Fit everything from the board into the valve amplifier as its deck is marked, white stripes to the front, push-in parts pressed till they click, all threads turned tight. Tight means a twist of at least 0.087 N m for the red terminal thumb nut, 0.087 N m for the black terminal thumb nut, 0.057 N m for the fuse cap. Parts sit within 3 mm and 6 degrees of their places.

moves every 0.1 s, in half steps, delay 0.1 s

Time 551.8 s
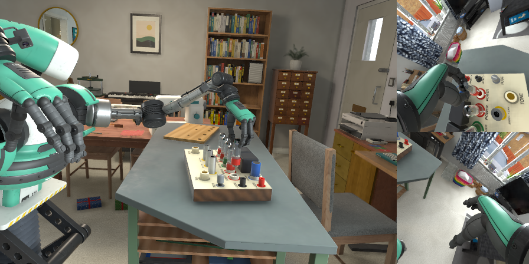C514 R441537361500600500599500485096t515488623i521606624m504606625r487607622l472604602e366544326 L535565483500600500435500576020t515470624i524434625m506436624r490457555l478459550e457555540

L500512500
hold
hold
hold
L499502504497502501500
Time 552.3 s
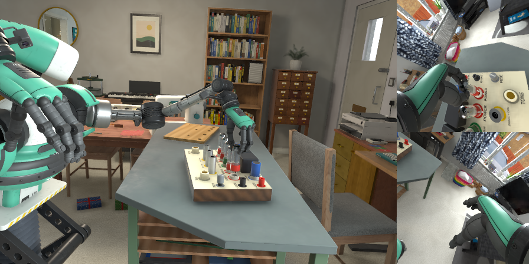C514 R441536361500600500599500485096t515488623i521606624m504606625r487607622l472604602e367544326 L535569483500600500435500576020t515471624i524434625m506436624r490457555l478459550e456556541

L500506507497504501500
L501510506497504501500
L501510503
L500510500
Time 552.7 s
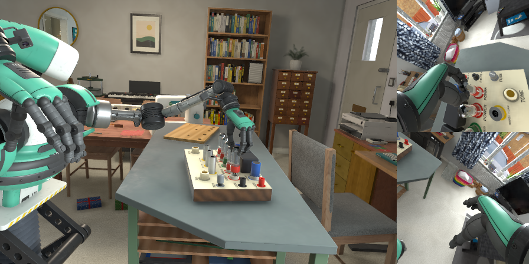C514 R441537361500600500599500485096t515488623i521606624m504606625r487607622l472604602e367544326 L535570484499600498437501578020t515471624i524434625m506436624r490457555l478459550e456557541

L500510500
L500510500
L499512502t502480494
L500516500t502477492i498515495m500509497
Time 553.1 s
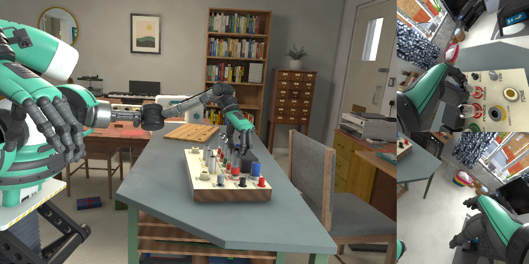C514 R441536361500600500599500485096t515488623i521606624m504606625r487607622l472604602e367544326 L535572484500600498437501578020t515471624i524434625m506436624r490457555l478459550e456558542

L500518500t503474490i498516494m500510496
L500520500t503472489i498517494
L499524502
L499528502m500511496
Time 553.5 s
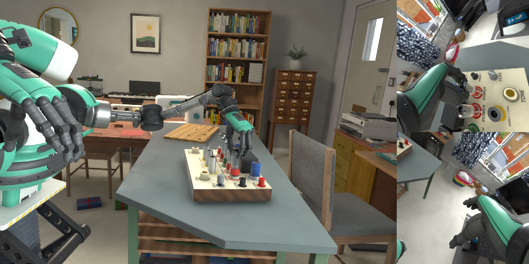C514 R440536361500600500599500485096t515488623i521606624m504606625r487607622l472604602e366544326 L535573484500600498437502577020t515470623i524435625m506436624r490457555l478459550e455559542

L500530500
L502534501502500504500i497515495m499512495
L501532503
L499534502
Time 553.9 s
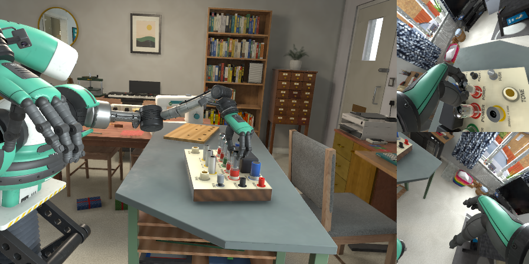C514 R440537361500600500599500485096t515488623i521606624m504606625r487607622l472604602e366544326 L535574484501600498437502577020t514470623i524434625m506436624r490457555l478459550e455560543

hold
L504502501501500503500
hold
hold
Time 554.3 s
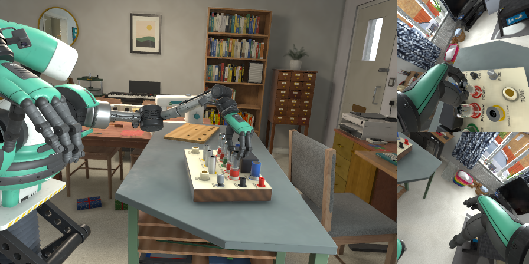C514 R440537361500600500599500485096t515488623i521606624m504606625r487607622l472604602e366544326 L535574484500600498437502577020t514470623i524434625m505436624r490457555l478459550e455560542

hold
hold
hold
L500502500502500501500t502483495i499510498m500507498
L500498500t500497500i500502500m500501500
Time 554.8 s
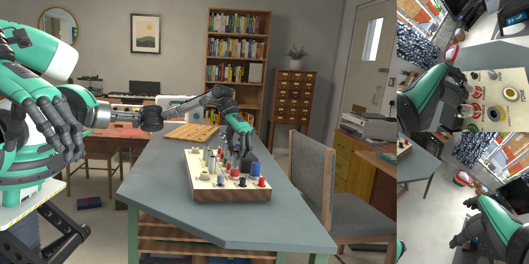C514 R440536361500600500599500485096t515488623i521606624m504606625r487607622l472604602e367544326 L535574484500600498437502577020t514470623i524434625m505436624r490457555l478459550e455560542

L500498500t500501500i500499500m500499500
L500496500t500501500i500499500
L500486500t500501499i500498499m500498499
L500474500t500502500i500498500m500498500
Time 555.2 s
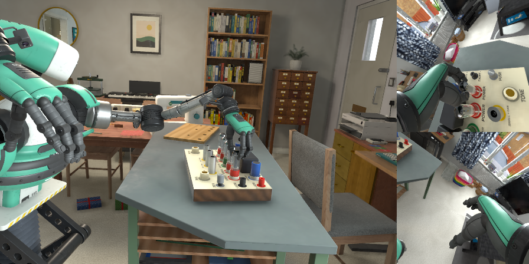C514 R441537361500600500599500485096t515488623i521606624m504606625r487607622l472604602e367544326 L535574484499600498437501577024t514472624i524432626m505434625r490457555l478459550e455559542

L500460500i499497500m500497500
L497452501t500505500i499496500m500497500r500501501l500501501
L494442498t501510500i500491500m500491500r500503503l500501503
L488438497502502501500t501515501i500487500m501486501r500501505l501502506
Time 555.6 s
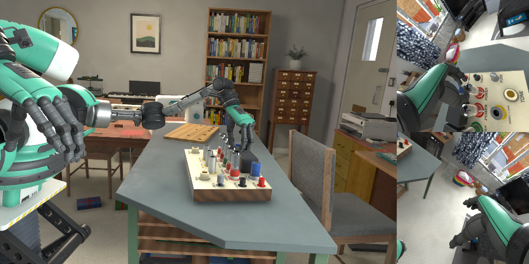C514 R441536361500600500599500485096t515488623i521606624m504606625r487607622l472604602e367544326 L535566484499600498437501577029t513474624i523429625m505431624r490457556l478459551e457556540

L478446497502504501500t501513501i500489500m501487501r500501504
L469458496501504498500i500494500r500501506
L462474496501504498500l500500502
L459486497503504499500r500500504l500500502
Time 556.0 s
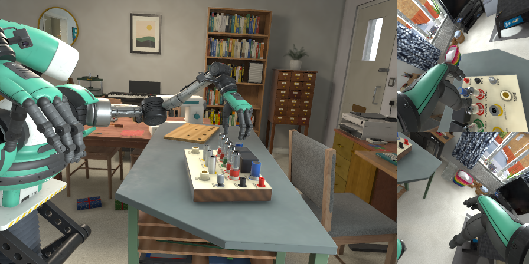C514 R441537361500600500599500485096t515488623i521606624m504606625r487607622l472604602e367544326 L531555483500600499438501579058t514489625i524416625m506417625r490459561l479461556e457551540

L466494497502504501500r500500502
L476494496500504500500r500500502l500500502
L487496498
R500500500
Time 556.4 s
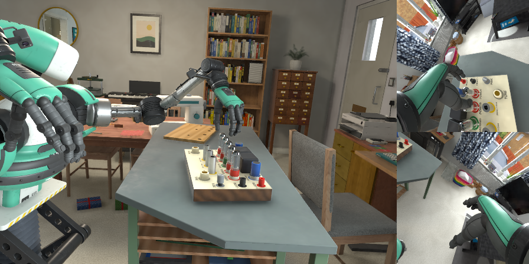C514 R441537361500600500599500485096t515488623i521606624m504606625r487607622l472604602e367544326 L524553483500600500440500580060t515491625i524416625m506416625r490460565l478461559e456552543

hold
hold
hold
hold
